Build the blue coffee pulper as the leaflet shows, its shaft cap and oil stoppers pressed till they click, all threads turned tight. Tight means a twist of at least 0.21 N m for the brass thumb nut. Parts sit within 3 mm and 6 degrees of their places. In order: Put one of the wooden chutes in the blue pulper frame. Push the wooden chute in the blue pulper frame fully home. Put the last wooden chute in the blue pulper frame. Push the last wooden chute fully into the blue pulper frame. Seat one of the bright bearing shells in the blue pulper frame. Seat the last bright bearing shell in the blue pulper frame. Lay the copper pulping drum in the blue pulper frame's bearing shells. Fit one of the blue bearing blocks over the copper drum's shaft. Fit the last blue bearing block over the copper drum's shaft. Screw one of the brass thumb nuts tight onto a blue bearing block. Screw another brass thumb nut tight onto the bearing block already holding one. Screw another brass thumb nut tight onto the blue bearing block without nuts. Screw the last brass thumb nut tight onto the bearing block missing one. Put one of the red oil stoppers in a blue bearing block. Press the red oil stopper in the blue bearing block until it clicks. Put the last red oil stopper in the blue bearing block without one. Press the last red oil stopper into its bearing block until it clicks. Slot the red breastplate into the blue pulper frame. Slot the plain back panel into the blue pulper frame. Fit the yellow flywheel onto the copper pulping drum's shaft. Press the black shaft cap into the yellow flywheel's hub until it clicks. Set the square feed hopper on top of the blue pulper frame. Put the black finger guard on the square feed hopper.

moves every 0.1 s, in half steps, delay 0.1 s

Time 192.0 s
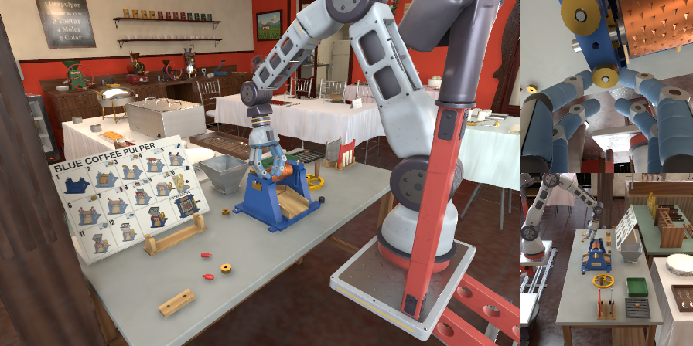C522 R504589477513596476587501549024t518480648i518520647m482517646r482485646e553473442

R505500507502422501500t500499500i500501500r500499500
R507502508500408500500t500499500i500501500m500502500r500498500
R507500508500406500500t500495500i500505500m500505500r500495501
R505500509500408500500t501496499i500504500m500505500r500493501
R502500507500424500500t501498499i500502500r500493501
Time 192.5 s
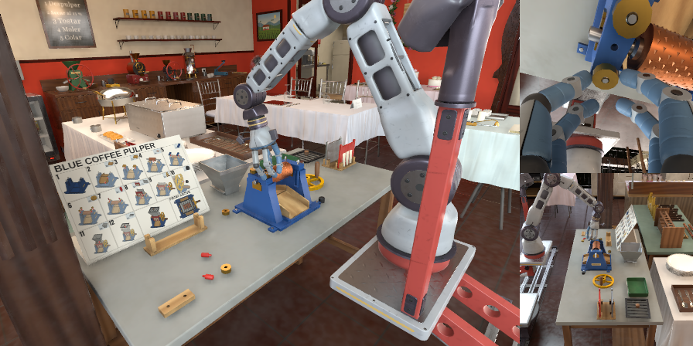C522 R506589479524597490536501593031t517476648i518523647m482520646r482483646e551473439

R499500504500458500500m500503501
R499500502
hold
Rr500499500
Rt500503500i500497500m500498500r500501500
Rt500506500i500494500m500494500r500505500
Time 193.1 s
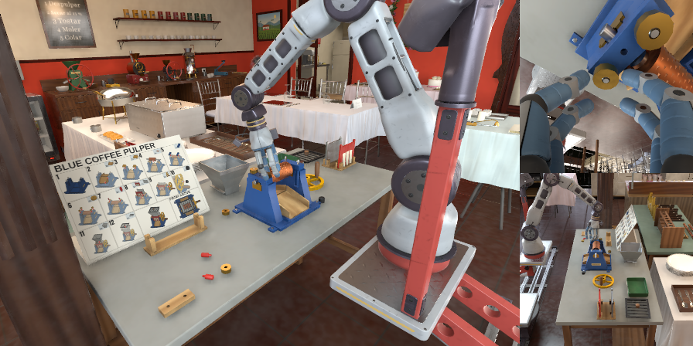C522 R506589480526597497510501599033t518475647i518524647m482524647r482477647e551473438

R499502502t500509500i500491500m500491500r500508500
Rt500506500i500494500m500494500
Rt500501499i500499499m500494499r500505500
R500502500t500504499i500497499m500498500
Rt500514495i500482493m500485494r500514494
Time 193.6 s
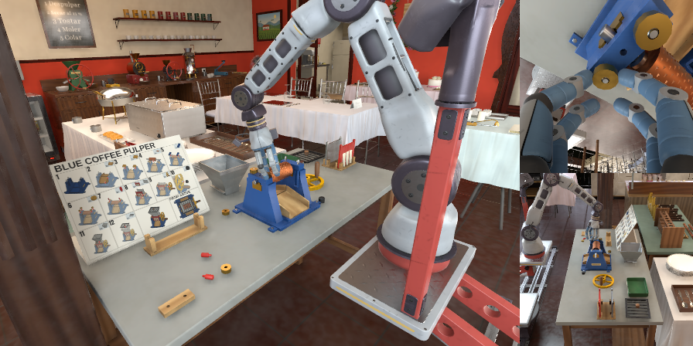C522 R506589480526597497510501599024t518479648i518520647m482515647r482484647e551473438

Rt500525489i500467484m500471484r500528485
Rt500533482i500456473m500462474r500537475
Ri500458474m500471480r500528481
R500500500500502500500t501532483i500458475m500472482r500527482
R498500499500516500500
R500500497500530500500i500458474m500472481r500528482
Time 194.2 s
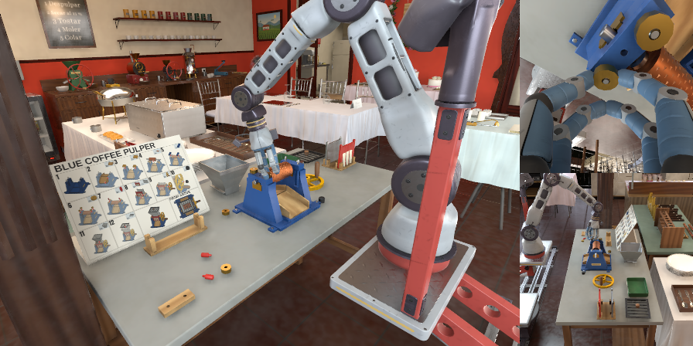C522 R506590480526597497510501599020t518482647i518518646m482504642r482495642e551473438

R498500496500540500500
R498500496500542500500
R498500496500544500500
R498500496500544500500i500458476m500473482r500527483
R498500496500544500500
